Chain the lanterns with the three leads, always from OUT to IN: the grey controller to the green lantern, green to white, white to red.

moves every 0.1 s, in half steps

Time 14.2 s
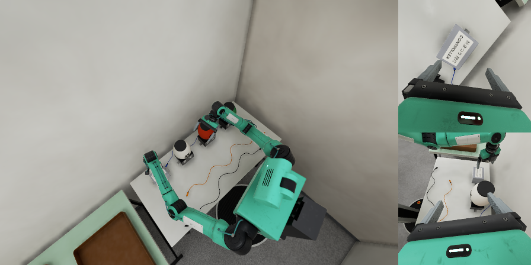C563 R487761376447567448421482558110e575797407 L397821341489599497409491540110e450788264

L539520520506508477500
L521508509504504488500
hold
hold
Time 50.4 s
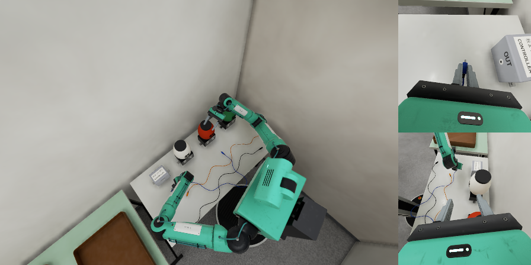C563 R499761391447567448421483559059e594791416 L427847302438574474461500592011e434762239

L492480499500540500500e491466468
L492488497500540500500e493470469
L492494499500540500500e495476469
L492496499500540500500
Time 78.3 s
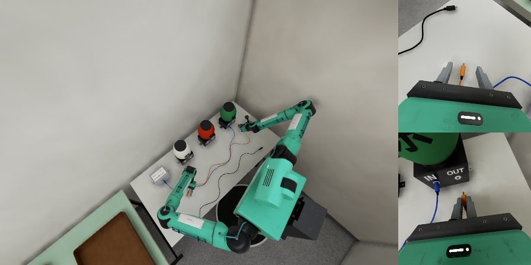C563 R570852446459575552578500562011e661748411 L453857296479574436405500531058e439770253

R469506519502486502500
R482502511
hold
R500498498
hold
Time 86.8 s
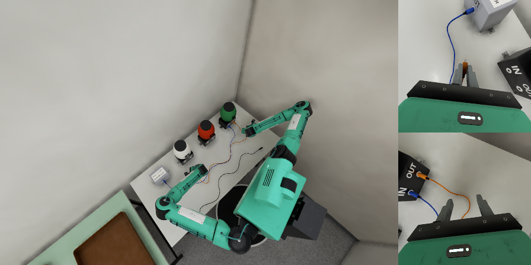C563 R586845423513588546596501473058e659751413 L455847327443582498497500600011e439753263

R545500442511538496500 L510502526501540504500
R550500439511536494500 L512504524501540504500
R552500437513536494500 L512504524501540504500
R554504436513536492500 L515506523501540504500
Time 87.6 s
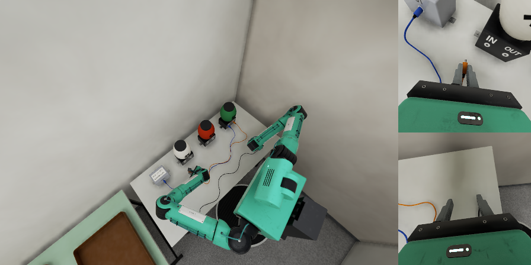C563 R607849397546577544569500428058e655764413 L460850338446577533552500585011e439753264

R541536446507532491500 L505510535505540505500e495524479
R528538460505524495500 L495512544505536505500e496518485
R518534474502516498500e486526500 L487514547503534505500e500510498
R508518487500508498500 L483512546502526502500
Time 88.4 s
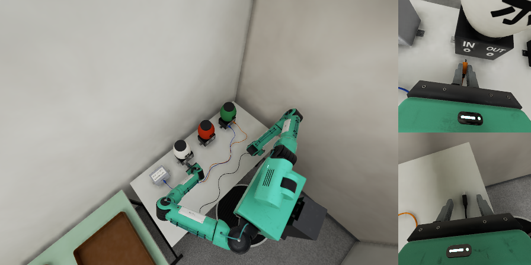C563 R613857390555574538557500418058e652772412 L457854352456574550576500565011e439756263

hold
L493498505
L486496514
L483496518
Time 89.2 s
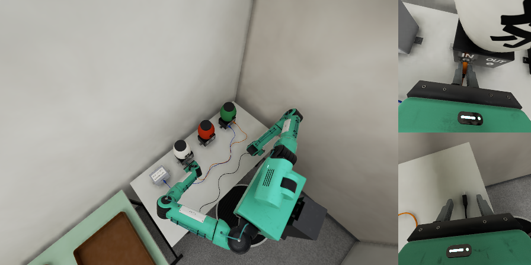C563 R613857390555574538557500418058e652772412 L452854357456575550575500566011e439755265

L493498507
L491498509
L488496510
L486496510
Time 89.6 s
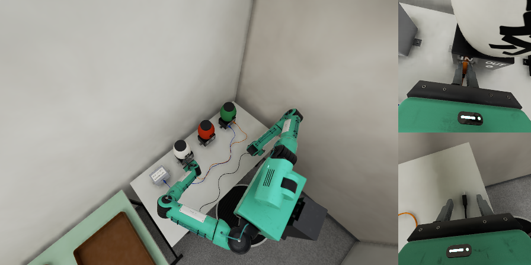C563 R613857390555574538557500418058e652772412 L451854359457575550575500566011e440755266

L488498510
L489498508
hold
hold
L493498503
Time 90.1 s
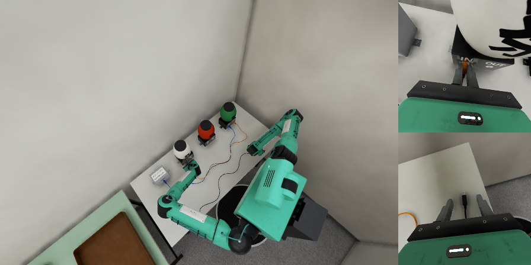C563 R613857390555574538557500418058e652772412 L451854359457575550576500565011e440755266

L498498498
L501498496
L501498494
hold
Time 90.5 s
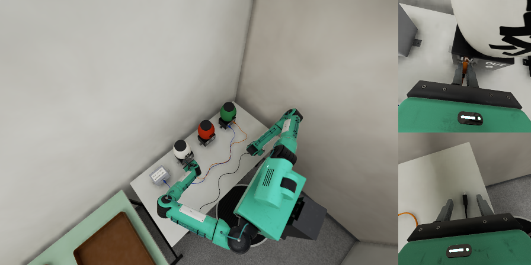C563 R612857390555574538557500418058e652772413 L451854359456575550576500565011e440755265

hold
L501496496500498502540
L500496498500498502540
L500498498500500500537
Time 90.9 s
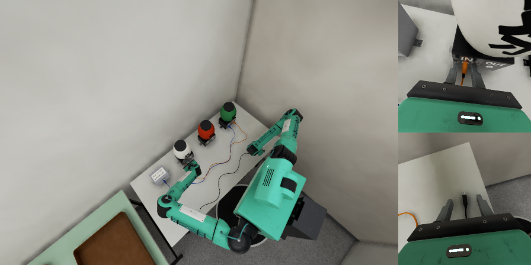C563 R613857390555574538557500418058e652772412 L451854359455574550575501566043e440756266

hold
hold
L500498498
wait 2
L510480485
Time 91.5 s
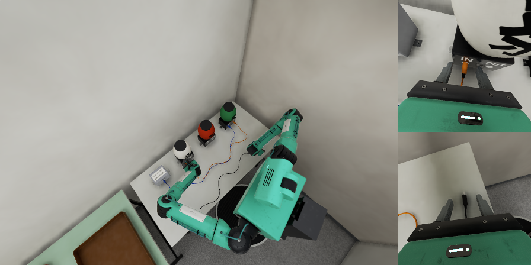C563 R613857390555574538557500418058e652772412 L451854359456574550575500566058e440756266

L521462471
L536452449500498500500
L546454428500494500500e486470470
L541468407498488498500
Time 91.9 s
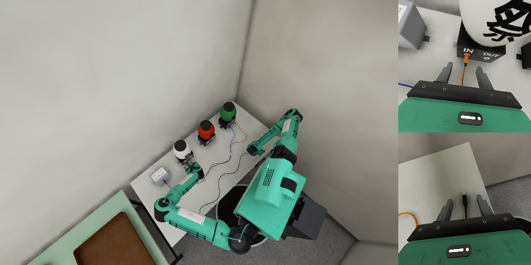C563 R613857390555574538557500418058e652772412 L456847351455574550575500567058e437750260

L527484393497480495500
L514496385493474493500
L504502383493472491500
L498504382493470491500e485526413
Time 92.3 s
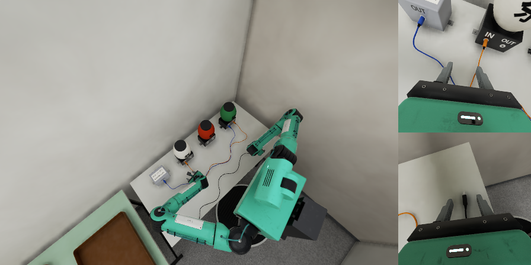C563 R613857390555574538557500418058e652772412 L461843326451578539562500578058e434750248

L494506380493468491500e489534403
L492506379493468491500
L492506381497468493500
L494504384498468498500e505526404
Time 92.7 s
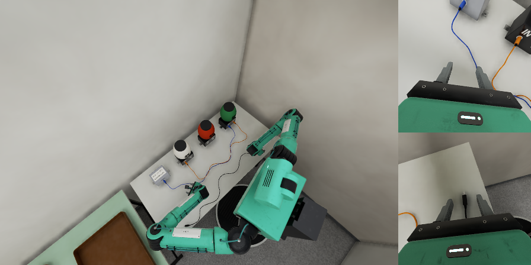C563 R613857390555574538557500418058e652772412 L459845302449583524543499590058e432754228

L494504384498468500500e512536395
L492504383500468502500e516526397
L491504385501468506500e522526400
L491504385502468510500e530530397
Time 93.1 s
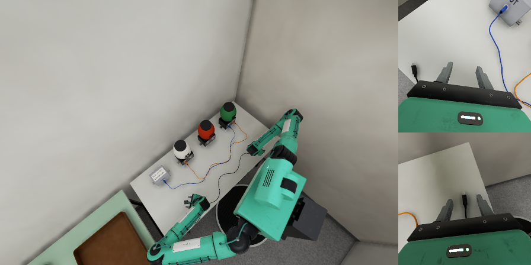C563 R612857390555574538557500418058e652772412 L458845281445582514524500597058e435761206

L489504385502468512500e533522402
L490512383500468512500
L493520388500468512500e537516417
L493534402500472510500e539524431
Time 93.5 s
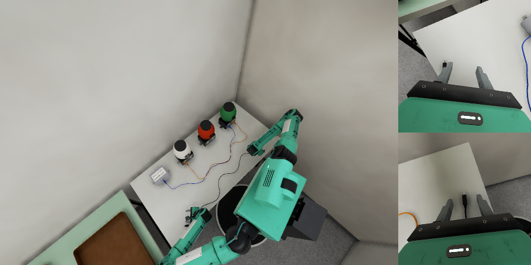C563 R612857390555574538557500418058e652772412 L455848254436577499498500600058e443765186

L494542418499478508500e527518454
L496542445499486504500
L499534469500492502500
L500520488500496500500
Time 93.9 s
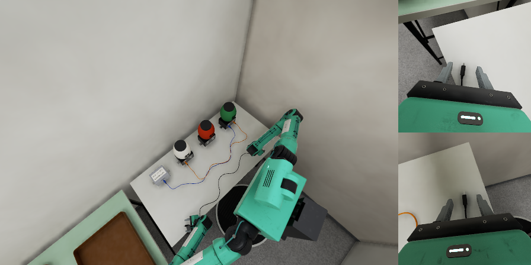C563 R612857390555574538557500418058e652772412 L454857241434574491486499599058e447768179

hold
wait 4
L502498500
hold
L502498500
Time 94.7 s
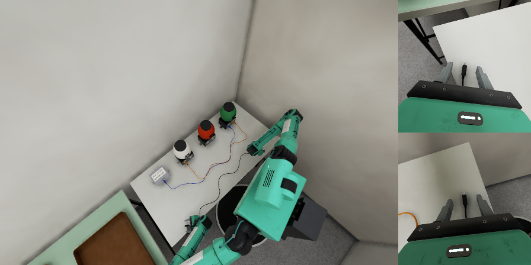C563 R612857390555574538557500418058e652772413 L454857241434574490485500599058e447768180

hold
hold
L502500500500500500466
L502502500
L502506500500502502500
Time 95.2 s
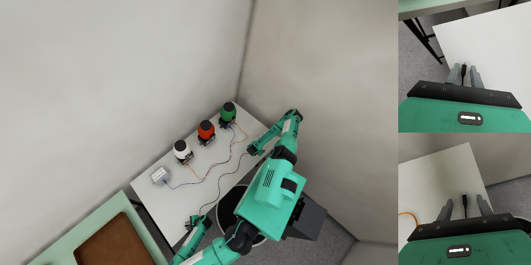C563 R612857390555574538557500418058e652772412 L454858241434574490485500599028e447769180

L502508500
L504508501500502500500e504510499
L502508500e507510495
L502510498e507512495
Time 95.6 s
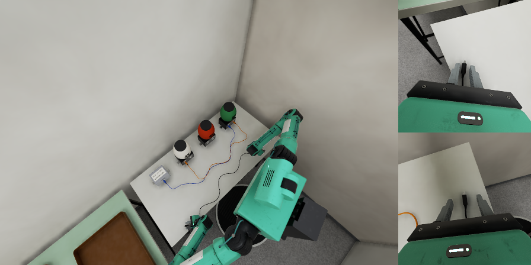C563 R612857390555574538557500418058e652772413 L455860242433574491487500599024e448770180

L500510498e504510499
L500510500
L502510500
L502512498
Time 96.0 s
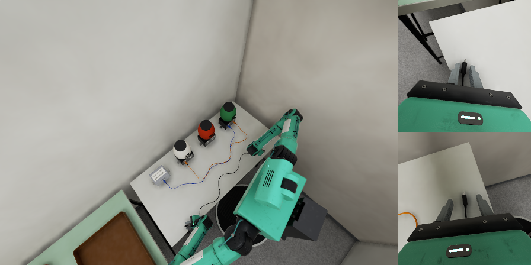C563 R612857390555574538557500418058e652772412 L455862242433574491487500599024e448772180

L502512498
L500498498
hold
hold
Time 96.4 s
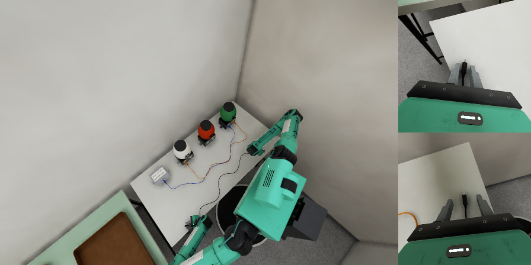C563 R612857390555574538557500418058e652772412 L455862242433574491487500599024e448772180

hold
hold
hold
L502500500500500500476
hold
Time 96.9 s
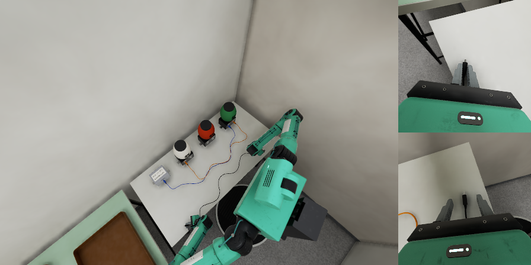C563 R612857390555574538557500418058e652772413 L455862242433574491487500599011e448772180

L500500498
hold
hold
hold
L503480509500502500500
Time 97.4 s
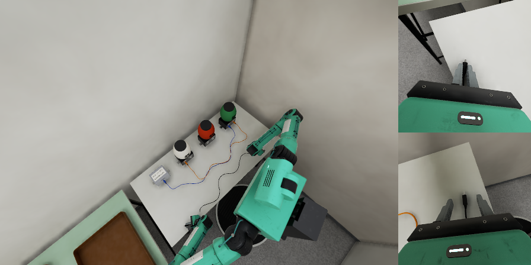C563 R612857390555574538557500418058e652772412 L455862242433574491487500599011e448772180

L503458523500506500500
L504442551500512498500
L504440578501518496500
L505450598501520496500
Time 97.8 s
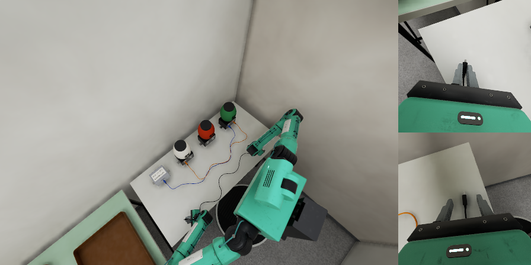C563 R612857390555574538557500418058e652772412 L455851254434576498497500600011e446770183

L504464608501522496500e465502580
L503478614499524494500
L503488614499526494500
L507492612501526494500
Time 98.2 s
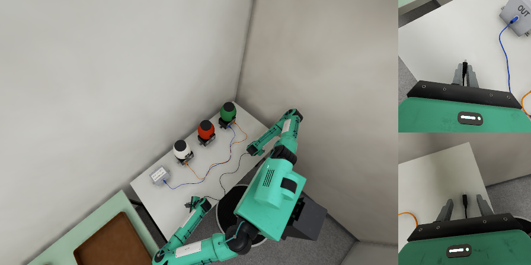C563 R612857390555574538557500418058e651772413 L456847278438578508514501599011e439771201

L509494613501526496500
L511498613501526496500e484502591
L513500613500528498500e488500591
L519500614500530498500e494500592
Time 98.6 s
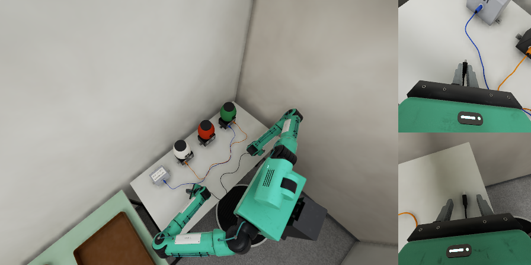C563 R612857390555574538557500418058e652772412 L458847303443580520533500594011e436772220

L523502613500530500500
L530504610502530502500
L534506608504530503500
L536508607503532505500
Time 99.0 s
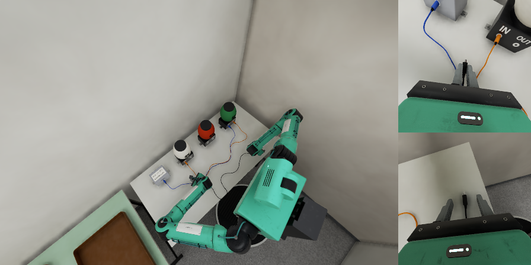C563 R613857390555574538557500418058e652772412 L465848326447579532553500585011e437774239

L536510607505532507500
L534512608505532505500
L526514607505530505500e521502576
L511516601505524505500e520498568
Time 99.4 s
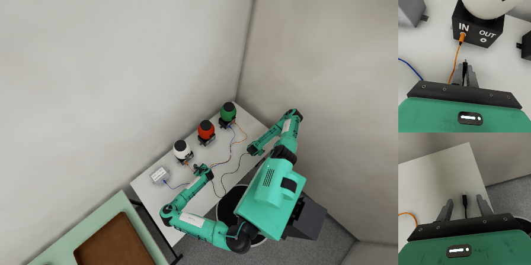C563 R613857390555574538557500418058e652772412 L471851349452575546570501571011e441775256

L498516589504520503500
L490512565502512500500
L486508540502506500500
L489502519
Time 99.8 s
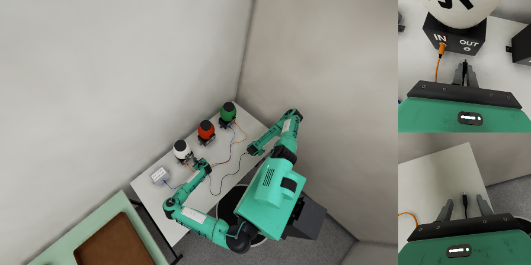C563 R613857390555574538557500418058e652772412 L470854362456574550575501566011e444775264

L495500503
hold
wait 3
L499498496
hold
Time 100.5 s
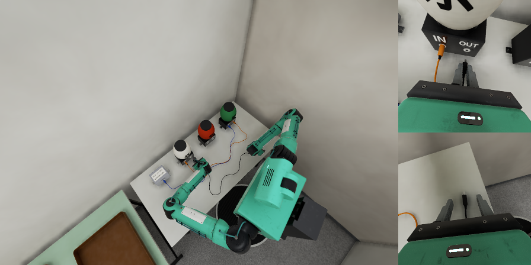C563 R613857390555574538557500418058e652772412 L469854362456574550575500566011e444775265

L501498496
hold
hold
L493498505
L486498514
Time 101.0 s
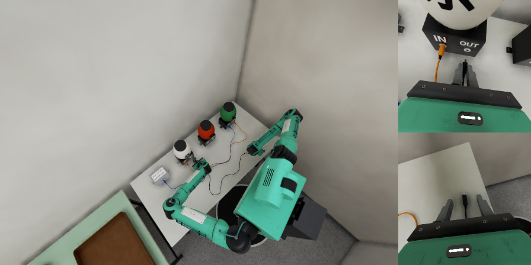C563 R613857390555574538557500418058e652772412 L468854363456574550575500566011e444775265

L483496520
L485496518
L488498514
L490498511
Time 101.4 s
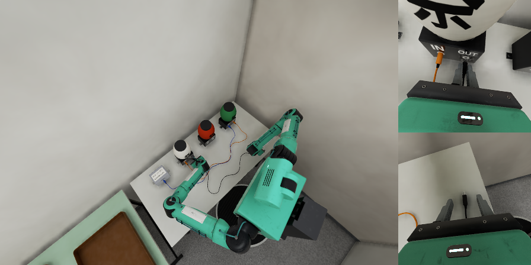C563 R613857390555574538557500418058e652772412 L465854367456574550575500566011e445775266

L491498507
L491498507
L491498509
L491498509
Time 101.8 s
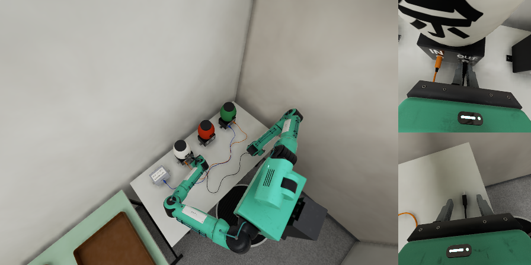C563 R613857390555574538557500418058e652772412 L464854369456574550575501566011e445774267

L488498510
L488498510
L488498510502500500500
L488498510504500501500
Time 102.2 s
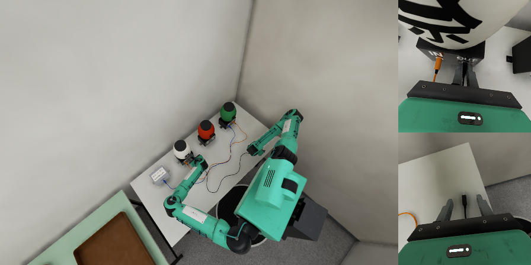C563 R613857390555574538557500418058e652772412 L463854369456575550575501566011e445774268

hold
hold
L493498503
L498498500
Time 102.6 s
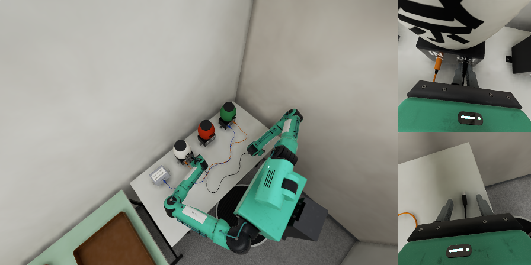C563 R613857390555574538557500418058e652772412 L463854369457575550576500566011e445774267

L501498496
L503498494
hold
hold
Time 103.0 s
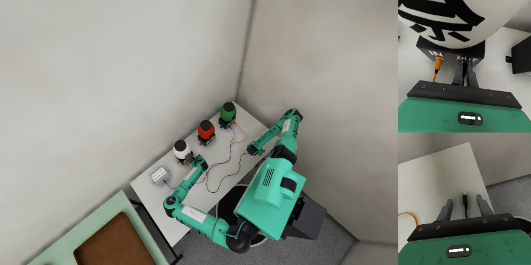C563 R612857390555574538557500418058e652772413 L463854369456574551575500566011e445775267

L503498496500500500540
L500498498500500500540
L500498498500500500540
L500498498500500500522
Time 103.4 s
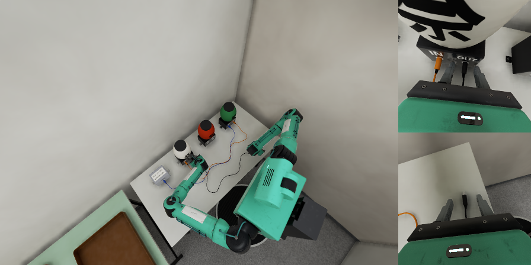C563 R613857390555574538557500418058e652772412 L463854369456574551575500566055e445775267

L500498498
hold
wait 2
R502500498500502500466
R504502501
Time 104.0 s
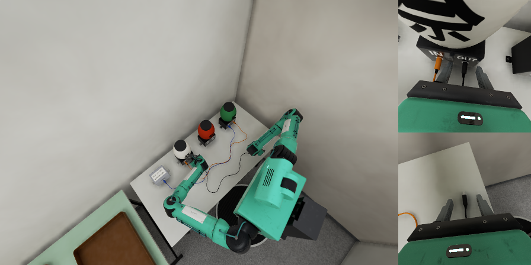C563 R613857390555574538556500417052e652772412 L463854369456574551575500566058e445774267

R504506503500504500500
R504506503500506502500
R504508503
R504508501500502500500
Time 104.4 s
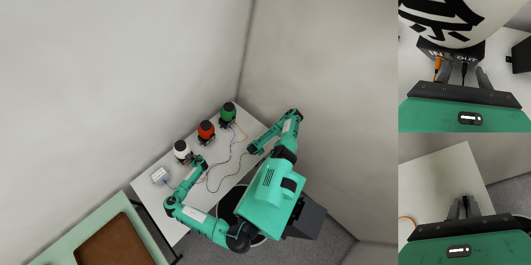C563 R613858391556575536554500416024e652772412 L463854369456574551575500566058e445774267

R500510498
R500510498
R500510498
R500510498
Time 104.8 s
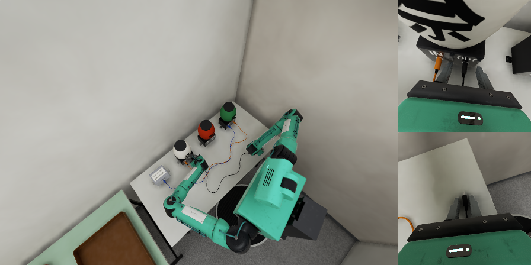C563 R613861391556574536553500416024e652773412 L463854369456574551575500566058e445774267

R500510498
R500510498
R500498498
hold
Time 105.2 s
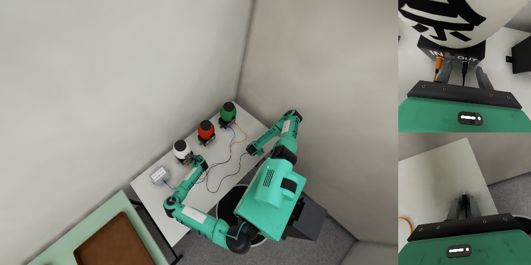C563 R613862391557574536553500416024e651774412 L463854369456574551575500566058e445775267

hold
hold
hold
hold
R501498496500500500476
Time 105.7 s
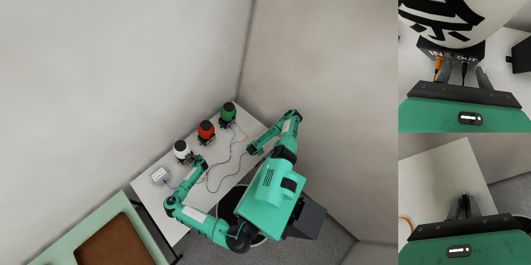C563 R613862392556574536554500416025e651774412 L463854369456574551575500566058e445775267

hold
R501500496
hold
hold
hold
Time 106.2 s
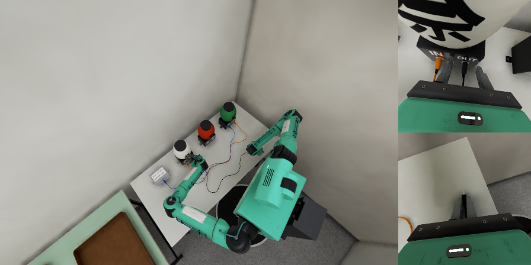C563 R613862391556574536554500416011e651774412 L463854369456574551575500566058e445774267

R492478499500496502500 L509480483
R480458501500490502500 L515462466498500498500
R455442505497480504500 L517444440497500495500
R432440508495472507500 L516438420495500495500
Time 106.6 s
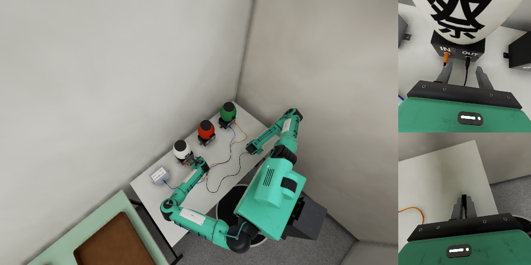C563 R607853392551576540562500422011e651772413 L466846360457576550575500566058e442771262

R419450512493468509500 L514436407493500495500
R415466511491466509500 L513440405491500493500
R415478511490464511500 L510446408491500493500
R415486511490464511500 L507454414491500493500
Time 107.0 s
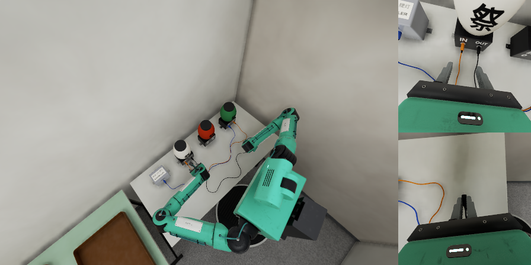C563 R589847395534582545579500439011e647773415 L468834342461580545576500565058e435762248

R415492511489466508500 L504464432493500493500
R414494509489466508500 L503476452495500495500
R414496507491464507500 L502488474
R416496505491464505500
